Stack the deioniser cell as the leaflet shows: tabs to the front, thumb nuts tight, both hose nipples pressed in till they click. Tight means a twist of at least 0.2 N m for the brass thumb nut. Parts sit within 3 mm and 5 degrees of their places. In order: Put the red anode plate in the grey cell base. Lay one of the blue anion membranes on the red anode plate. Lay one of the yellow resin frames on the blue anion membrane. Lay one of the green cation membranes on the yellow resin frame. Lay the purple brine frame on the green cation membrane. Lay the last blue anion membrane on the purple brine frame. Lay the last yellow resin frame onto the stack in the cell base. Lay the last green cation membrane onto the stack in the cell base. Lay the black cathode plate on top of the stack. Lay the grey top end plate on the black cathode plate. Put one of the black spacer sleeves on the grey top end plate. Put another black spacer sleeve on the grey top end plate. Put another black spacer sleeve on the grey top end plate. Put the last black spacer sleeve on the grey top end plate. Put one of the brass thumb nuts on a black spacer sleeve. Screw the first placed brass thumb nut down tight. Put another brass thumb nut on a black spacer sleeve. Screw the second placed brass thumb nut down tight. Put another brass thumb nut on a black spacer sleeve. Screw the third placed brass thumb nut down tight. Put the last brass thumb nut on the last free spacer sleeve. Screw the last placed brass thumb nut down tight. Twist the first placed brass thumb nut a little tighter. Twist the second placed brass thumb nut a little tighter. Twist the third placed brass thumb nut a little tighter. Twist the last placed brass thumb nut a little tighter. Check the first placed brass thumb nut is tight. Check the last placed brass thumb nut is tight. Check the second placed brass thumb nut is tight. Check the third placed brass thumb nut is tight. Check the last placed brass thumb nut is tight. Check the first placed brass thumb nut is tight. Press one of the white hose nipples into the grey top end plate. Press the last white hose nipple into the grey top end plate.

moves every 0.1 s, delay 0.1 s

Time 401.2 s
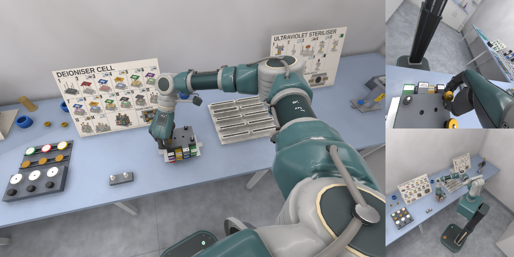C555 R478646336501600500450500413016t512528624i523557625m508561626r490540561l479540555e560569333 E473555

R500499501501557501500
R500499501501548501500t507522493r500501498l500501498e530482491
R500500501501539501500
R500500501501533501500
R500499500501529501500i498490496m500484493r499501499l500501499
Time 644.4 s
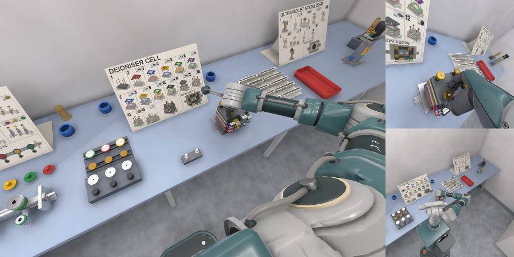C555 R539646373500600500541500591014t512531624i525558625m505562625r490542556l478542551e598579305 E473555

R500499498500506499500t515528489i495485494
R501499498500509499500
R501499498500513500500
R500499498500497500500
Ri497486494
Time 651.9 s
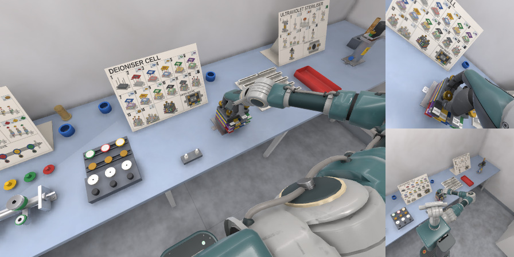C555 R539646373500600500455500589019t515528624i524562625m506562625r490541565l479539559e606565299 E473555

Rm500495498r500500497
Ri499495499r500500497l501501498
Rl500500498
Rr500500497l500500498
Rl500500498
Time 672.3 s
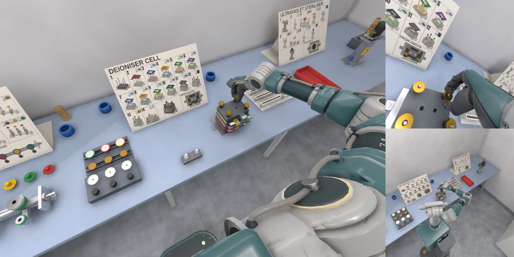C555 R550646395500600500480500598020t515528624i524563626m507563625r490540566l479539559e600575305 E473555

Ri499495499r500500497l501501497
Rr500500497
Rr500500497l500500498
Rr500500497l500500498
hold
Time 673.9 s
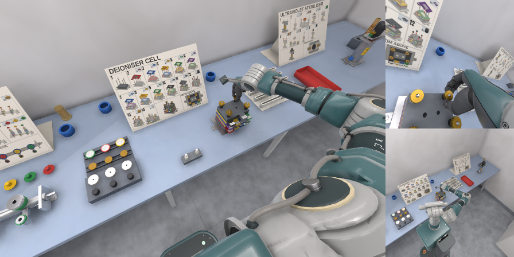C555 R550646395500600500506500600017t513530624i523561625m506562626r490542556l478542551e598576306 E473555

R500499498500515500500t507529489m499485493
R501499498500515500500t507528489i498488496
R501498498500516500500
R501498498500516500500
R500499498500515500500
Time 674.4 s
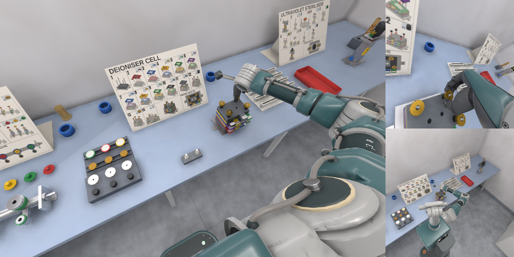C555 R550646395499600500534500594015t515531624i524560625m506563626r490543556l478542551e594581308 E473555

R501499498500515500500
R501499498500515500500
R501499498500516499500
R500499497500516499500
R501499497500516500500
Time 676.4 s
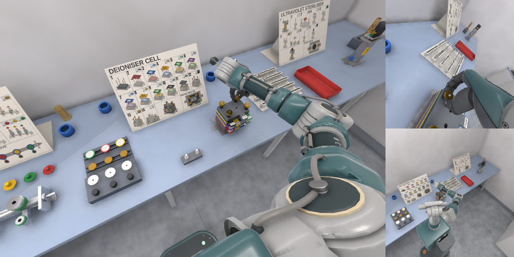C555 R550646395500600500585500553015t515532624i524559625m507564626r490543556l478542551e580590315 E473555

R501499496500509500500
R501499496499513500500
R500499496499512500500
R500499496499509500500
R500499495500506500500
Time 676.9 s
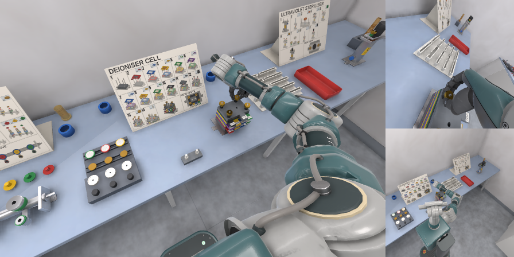C555 R550646395500600500592500539015t516532624i524559625m506564626r490543556l478542551e576591316 E473555

R500499495500506500500
R500499495499505500500
R500499496499505500500
R500499498500499500500
hold
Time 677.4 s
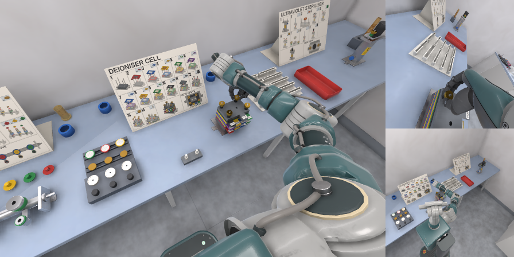C555 R550646395500600501594500534015t516532624i524559625m506564626r490543556l478542551e574592317 E473555

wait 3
R500499498500500500500
hold
hold
Rt506526490i498490496
R499499498500499500500t504517495i498493498m500487495
R499498498500496500500t501504499i500498500m500497499
R499498497500492500500t500499500i500501500m500501500
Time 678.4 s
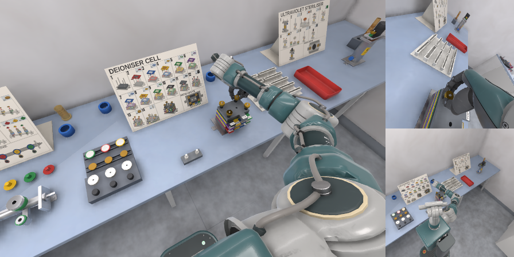C555 R550646396500600501593500537015t516531624i524559625m506564626r490543556l478542551e575592317 E473555

R499498497500490500500t501499500i500502500m499501500
R500499497500490500500t500499500m500502500
R499499498500490500500t500498500i500502500m500502500
R500498498500491500500t499493499i500508499m500506499r500499502l500499501
R499496499t499491499i500511499r500497503l500500503
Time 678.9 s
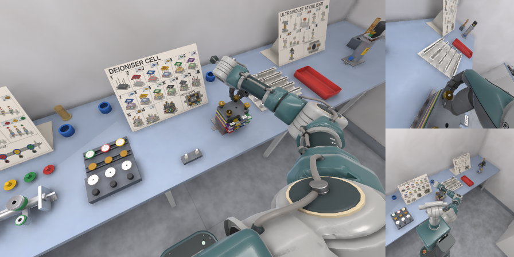C555 R550646396500600501586500551022t516528624i524563626m506567626r490543556l478542551e580590315 E473555

R500492499t499494500i500508500r500498506l500499504
R499483499t500498501r500499504
R500477498r500500503l501497504
R499483498t500501500m501500500r500500502l501498503
Rr500500502l501499503
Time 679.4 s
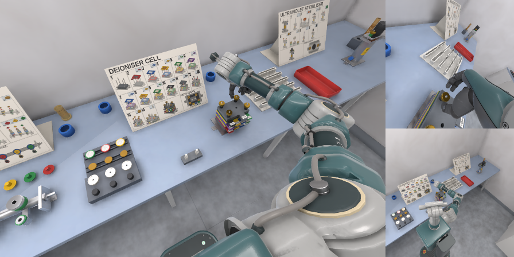C555 R550639396500600501584500554035t515522624i524572625m506572625r490540562l479539557e581588315 E473555

R499499499r500500502
Rr500500502l500500502
Rr500500502l500500501
hold
R498499498500497500500
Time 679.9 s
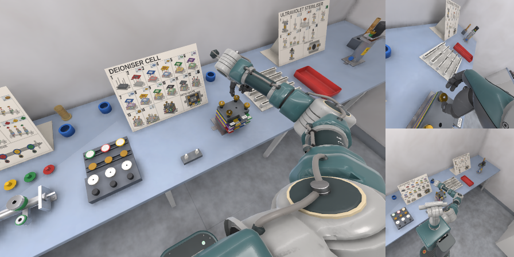C555 R550639396499600501584500554035t515522624i524572625m507572625r490540565l479539559e581588316 E473555

R496498497500490500500
R493497495500481500500
R491496493500472500500
R488497491500466499500
R486497491500462499500e526480487
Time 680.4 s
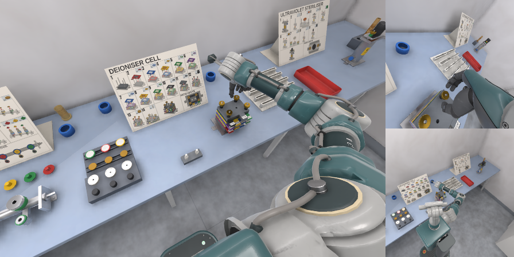C555 R546638394500600501560500580035t515522624i524572625m507572625r490540566l479539559e588584312 E473555

R485497491500460500500e524480487
R485498491500460500500e522480487
R485499490500460500500
R485501491500459500500
R486502491500460500500
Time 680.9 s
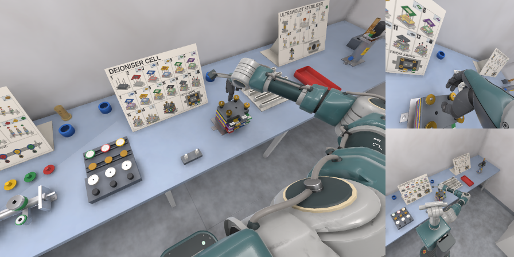C555 R539638390500600500495500600035t515522624i524572625m507572625r490540566l479539559e598575306 E473555

R487503492500463500500
R488502493500468500500
R490502494500472501500
R491502494500477501500
R494502495500482500500
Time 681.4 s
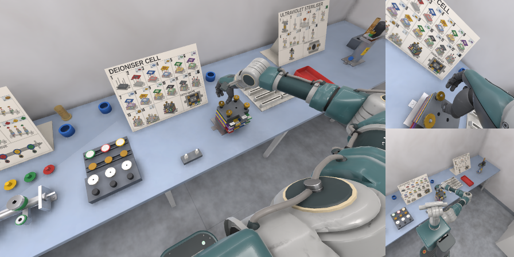C555 R534639387500600500447500585035t515522624i524572625m507572625r490540566l479539559e600573305 E473555

R495501496500487500500
R496500497500491500500
R497499498500495500500
hold
hold
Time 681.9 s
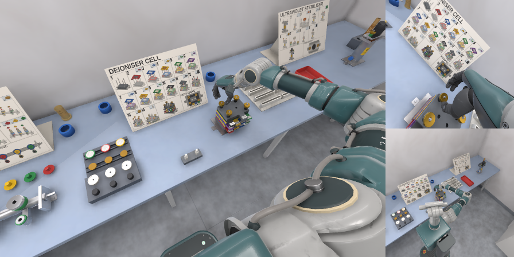C555 R532640386500600500433500574035t515522624i524572625m507572625r490540566l479539559e599574306 E473555

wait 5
R500503498
R500508498
R500511498
R499510499
R499509499501500500500
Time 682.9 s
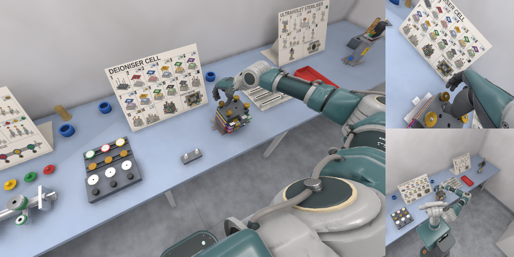C555 R532643386500600500433500574035t515522624i524572625m507572625r490540566l479539559e598575306 E473555

R499509498
R500506498
hold
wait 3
Rt500504500i500495500m500495500
hold
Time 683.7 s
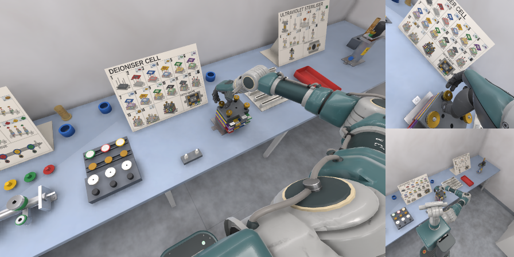C555 R532646386500600500433500575035t515522624i524572625m507571625r490540566l479539559e598576306 E473555

Ri500495500m500495500
Rt500503500i500495500m500495500
Rt500503500i500495500m500495500
Ri500495500m500495500
Rt499503500i500495500m500499500
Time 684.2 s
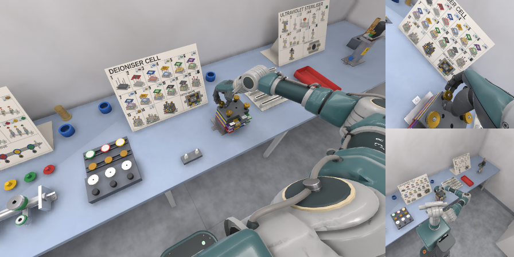C555 R532646386500600500433500574021t516527624i524563625m507564626r490540566l479539559e598576306 E473555

Rt499499500i500495500
Rt499500500i499499500m500498499
Rt501506499i499498499m499495499l500500499
Rt501511498i499496498m499493498r500500497l500500497
Ri499495498l501500497
Ri499494498m500493497r500500497
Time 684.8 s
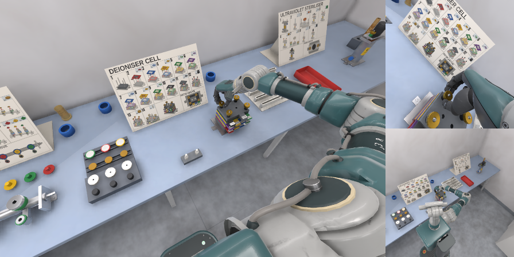C555 R532646386500600500433499574018t515529624i524561625m506563626r490540563l479539557e598576306 E473555

Rt500510497r500500497l501501497
hold
Rr500500497
Rt500511497r500500497l500500498
Rm500493497l500500498
Ri499494498r499501498l500500498
Rt500509498i499495499m500494498r500501499
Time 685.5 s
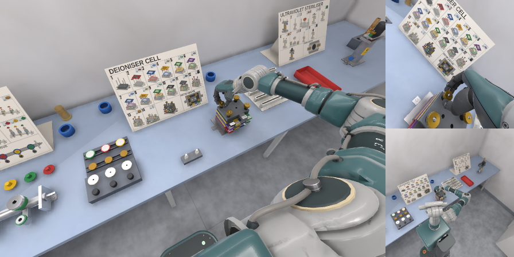C555 R532646386500600500433499574017t515529624i524560625m507562625r490540558l479540552e598576306 E473555

R500499498500501500500t500503499i500498499m500498499r500500501l500500501
Rt500499500i500501500m500501500
R500499499t500499500i500502500
R501499500500499500500t500498500i500502500m500502500
Rt500497500i500502500m500502500
Rt500495500i500506500m499506500r500500501l500500501
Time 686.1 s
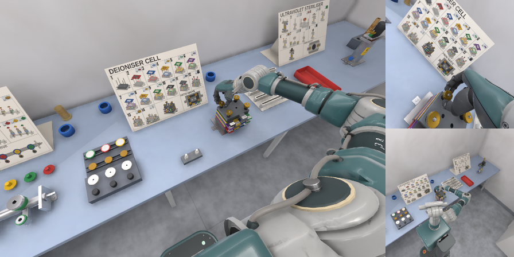C555 R533646386500600500433500575022t515527624i524563625m507565626r491540559l479540553e598576306 E473555

Rt500497500i499507500m499505500r500500502l500500503
Rt500499500l500500503
Ri500502500r500500502l500500503
Rr500500502
Rt500503500i500497500m500496499r499500505l500499503
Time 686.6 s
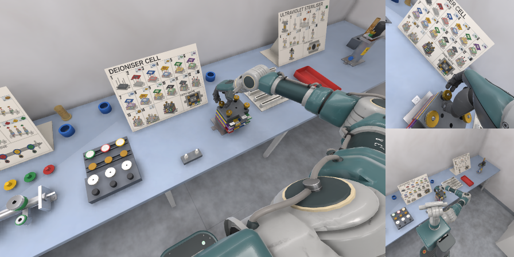C555 R533646387500600500433500574031t515524624i524570625m506570626r491540562l478540557e598576306 E473555

Rt500505500i500495500m500494499
Ri500495500
Rt500504500i500494500m500496500
Rt500499500i500494500m500496500
Ri500494500m500496500
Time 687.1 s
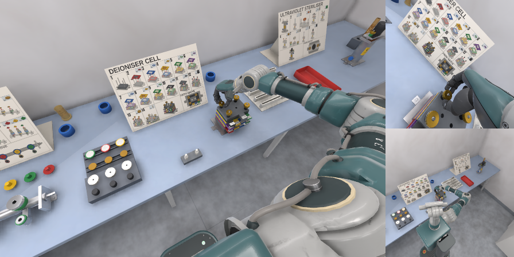C555 R533646387500600500433500574021t515528624i524564626m506563625r490540566l478539559e598576306 E473555

Ri500500499m500496500
Rt500504500i499497499m500499500
Rt501510498i499495498m500498499r500501498l501500499
Rt501511497i499493498m500497498r500500497l501501497
Rm500496498
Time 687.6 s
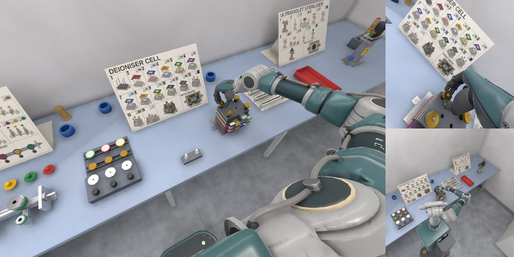C555 R533646387500600500433500574018t515529624i524562625m506561625r490540565l479539558e598576306 E473555

Rt500509498i498492498m500495498r500500497
Rr500500497l501500498
Rl501500498
Rt501510498i499493498r500500497l500500498
hold
Rr500501497l500500498
hold
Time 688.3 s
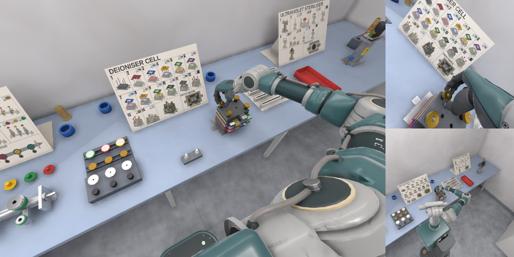C555 R533646387500600500433500575018t515529624i524561626m506561625r490540559l478540553e598576306 E473555

Rr500501498l500501498
hold
R500499498
Rr500501499l500501499
hold
Rt500511497i498492498r500501499
Rr500501499
Rt500510498i499493498
Rt501515496i498490497m500494498
R500499498500501499500t501519494i498488496m500492497
R500499498500504499500
R499499499500509499500t502521493i498486495m500489496
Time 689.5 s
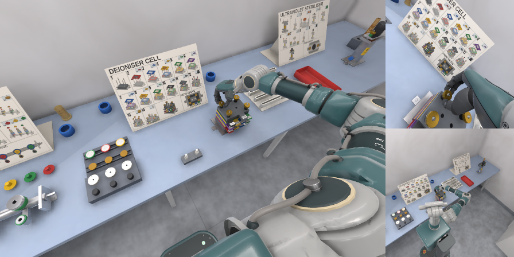C555 R533646386500600500434500575017t515530624i524562626m506561625r490543556l478542551e598576306 E473555

R500499499500513500500t502519494m500490496
R500499499500515500500
R500499498500515500500t503520494i497488496
R500499499501515500500t504521493i496487496
R500499499501515500500m499490495
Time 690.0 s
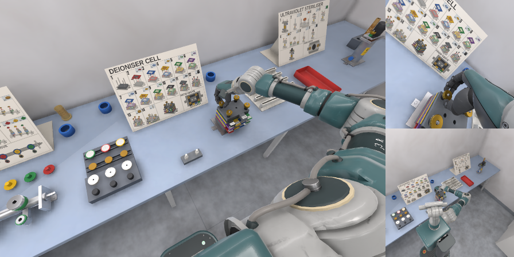C555 R533646386500600500453500588016t512530624i526560626m507561625r490543556l478542551e598577305 E473555

R500499499500515500500t507524492i496486495m499488495
R501499499500516500500t509527490i496485494m498487494
R501499499500516500500t510528489i496484493m498486493
R500499499500513499500t511528489
R500498498500509499500m500488494
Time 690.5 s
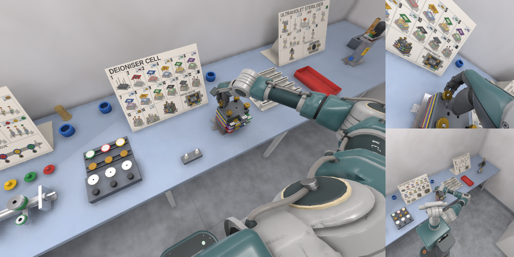C555 R533646387500600500477500597014t510531624i524560626m505559625r490543556l478542551e597580306 E473555

R500498498500507500500
R500498498500506500500t513528490
R500498498500505500500e498499503
R499498498500505500500
R499498498500505500500t514527489i497483493
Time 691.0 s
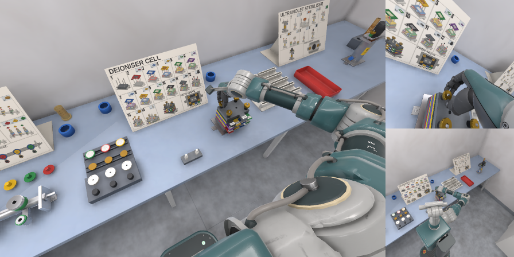C555 R533646386500600500487500599014t510531624i524560625m506559625r490543556l478542551e596580306 E473555

R499499498500505500500
R499499498500505500500t515527489
R498498498500506500500i494482493m500491496
R498498499500506500500
R498499499500505500500
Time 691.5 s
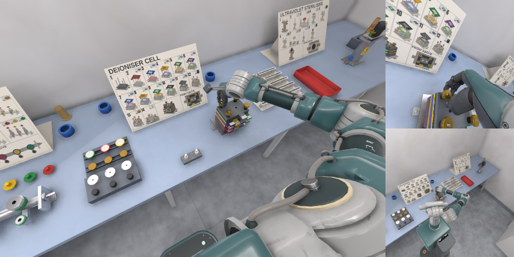C555 R533646386500600500495500600012t511532624i526560626m506557624r490543556l478542551e595581306 E473555

R498499499500507500500t516527489i496480492
R498499498500511500500
R498498498501513500500
R497499499500510500500t517527489m499493497
R497499499500507500500
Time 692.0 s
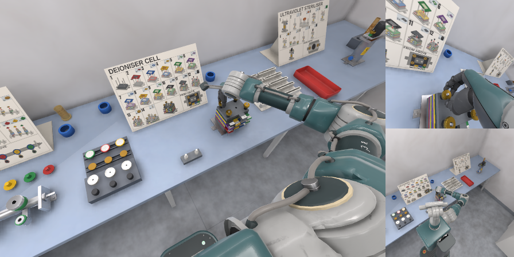C555 R533646386500600500511500599011t510532623i527560626m506557624r490543556l478542551e593584307 E473555

R497498499500506500500t519527488i494480491
R498498499500506500500
R499499499500499500500
R499499499i492479491
hold
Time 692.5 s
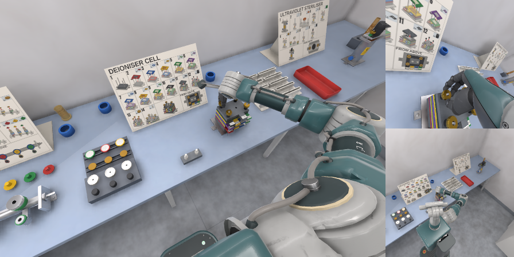C555 R534646386501600500515500599010t510533623i528560625m505555623r490543556l478542551e593584308 E473555

hold
Ri497478491m501497499
R499499499500500500500i499479491m501502501
Rt515526489i500480492m500498498
hold
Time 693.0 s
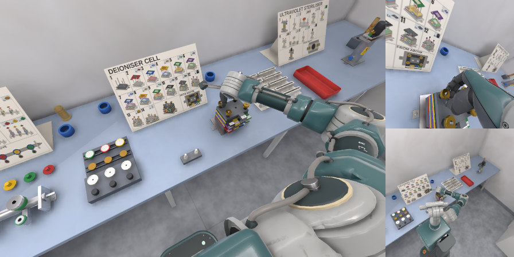C555 R535646386501600500514500599009t515533623i521561626m506552622r490543556l478542551e593584308 E473555

hold
Rt512525490i496479491m500499500
hold
hold
Ri499480492
